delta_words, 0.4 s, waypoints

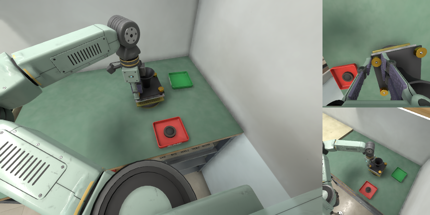R -105 402 396, 0 100 1, -8 0 100, 24. Base. Head -15 52. Camera 520, 0 79 62, 100 0 0

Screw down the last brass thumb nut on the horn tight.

R right 0 cw 50 close 9 B500500500
